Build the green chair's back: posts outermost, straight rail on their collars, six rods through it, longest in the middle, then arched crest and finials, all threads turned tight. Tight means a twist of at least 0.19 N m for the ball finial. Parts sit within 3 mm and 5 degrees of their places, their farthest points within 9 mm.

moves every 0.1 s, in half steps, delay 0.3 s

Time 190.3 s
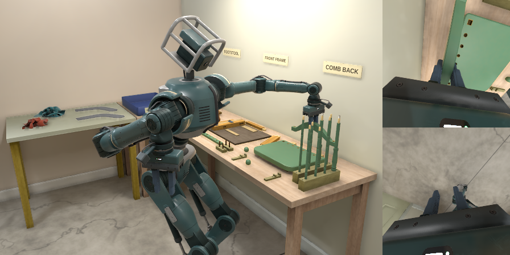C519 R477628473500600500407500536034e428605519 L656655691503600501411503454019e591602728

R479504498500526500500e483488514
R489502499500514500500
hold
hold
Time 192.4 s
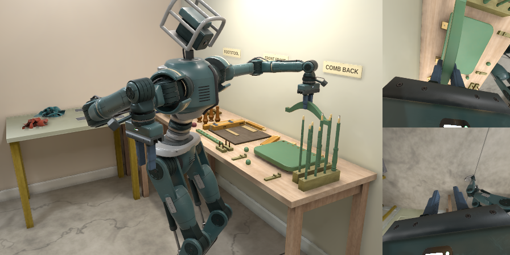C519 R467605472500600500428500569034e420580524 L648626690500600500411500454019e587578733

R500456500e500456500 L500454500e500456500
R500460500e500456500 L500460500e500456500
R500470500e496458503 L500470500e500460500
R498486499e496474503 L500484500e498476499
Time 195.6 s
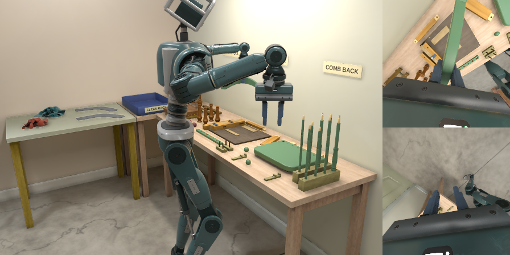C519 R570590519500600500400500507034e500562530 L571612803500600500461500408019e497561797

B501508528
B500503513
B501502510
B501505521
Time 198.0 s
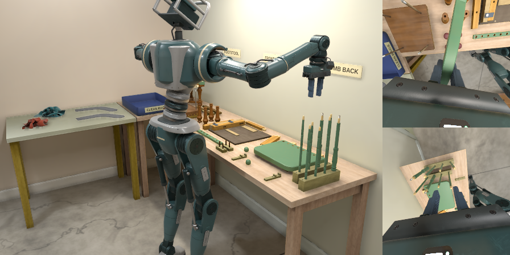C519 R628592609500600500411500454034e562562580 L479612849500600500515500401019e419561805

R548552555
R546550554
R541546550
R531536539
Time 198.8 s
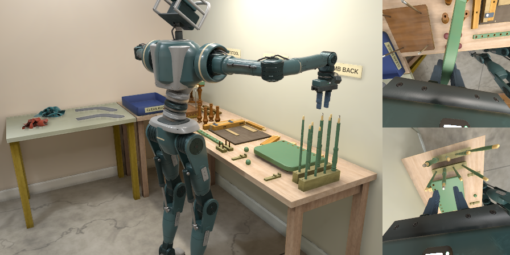C519 R645611629500600500412500453034e578559591 L479612849500600500515500401019e419561805

hold
R500500500
R500504500
R500518500
R501534498
R501548498497502501500
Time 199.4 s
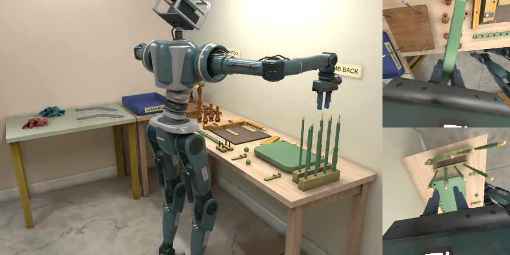C519 R646611630500600500412500453034e580559592 L479612849500600500515500401019e419561805

R501556498
R500560500500500500500
R500558500
R500548500
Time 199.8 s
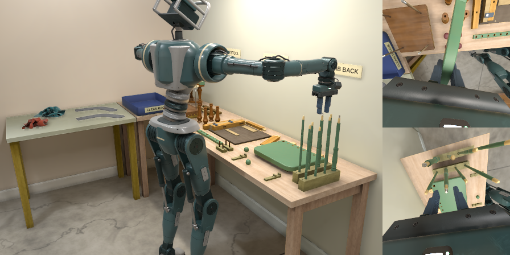C519 R646619630500600499411500454034e580560593 L479612849500600500515500401019e419561805

R501536498
R501520498
hold
hold
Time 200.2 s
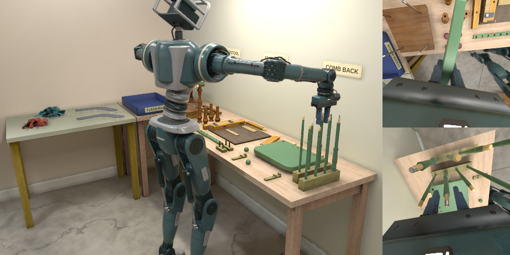C519 R646631630500600500411500454034e581560594 L479612849500600500515500401019e419561805

R500498500500500500466
hold
R500500500
hold
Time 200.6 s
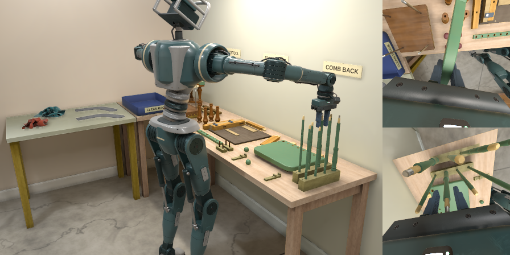C519 R646632630500600500411500454034e581561594 L479612849500600500515500401019e419561805

hold
hold
hold
hold
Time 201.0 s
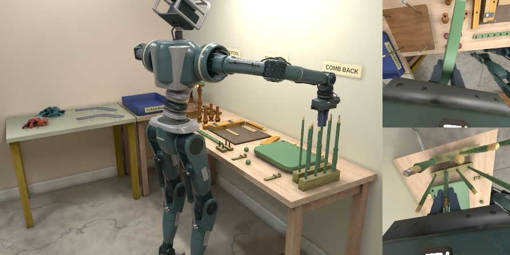C519 R646632630500600500411500454013e581561594 L479612849500600500515500401019e419561805

R500478500
R499452502
R497428510
R494418524
R489440558
R485474587
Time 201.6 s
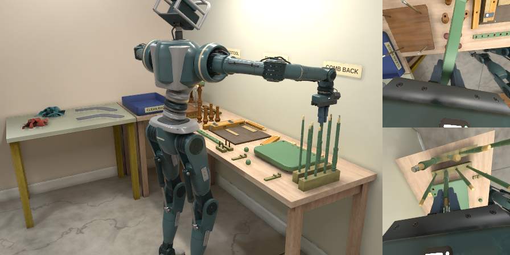C519 R646626630500600500411500454013e580560593 L479612849500600500515500401019e419561805

R481498603
R480508605
R480510605e536498547 Le499500502
R480512605e537498549
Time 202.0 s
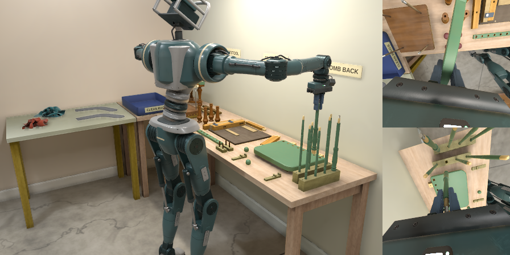C519 R643615644500600500411500454013e583560596 L479612849500600500515500401019e419561805

R480512605e539500558
R478512604
R480510605500500500500
R480512605
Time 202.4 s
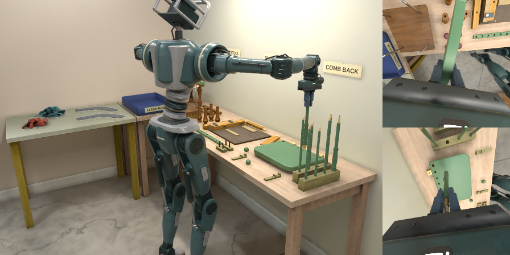C519 R639618666500600500411500454013e590560605 L479612849500600500515500401019e419561805

R480512605
R480512605
R479512602
R479512602
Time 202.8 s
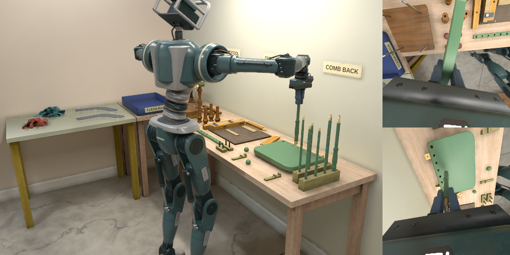C519 R634620689500600500411500454013e598561620 L479612849500600500515500401019e419561805

R480512600500500500500e511504590
R482512593e505502584
R488522564e500508559
R494530533e499512531
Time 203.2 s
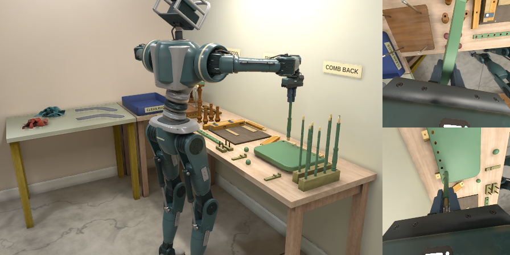C519 R630623711500600500411500454013e603563638 L479612849500600500515500401019e419561805

R499522511
hold
hold
R498500499
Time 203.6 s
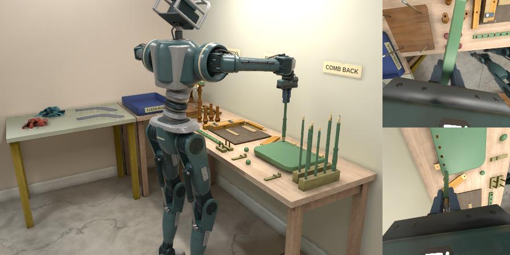C519 R628628723500600499411500454013e603564651 L479612849500600500515500401019e419561805

R498502499
R500510500
R500518500
R499522502
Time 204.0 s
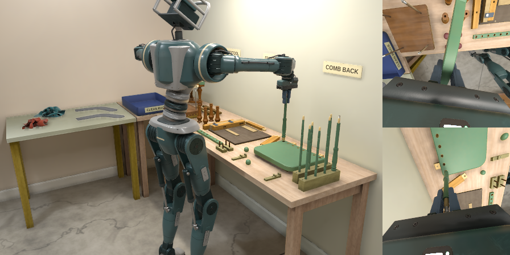C519 R628628723500600500411500454013e603565652 L479612849500600500515500401019e419561805

R499522502
R498524499500500500500
R499530497
R501536498
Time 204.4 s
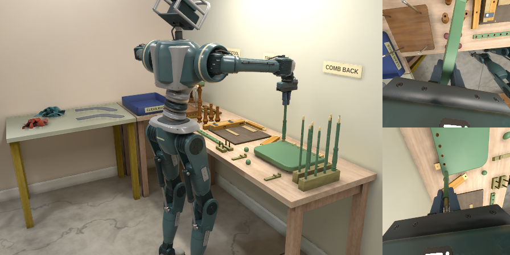C519 R628630723501600500411501454013e603566652 L479612849500600500515500401019e419561805

R501540498
hold
R499524497
hold
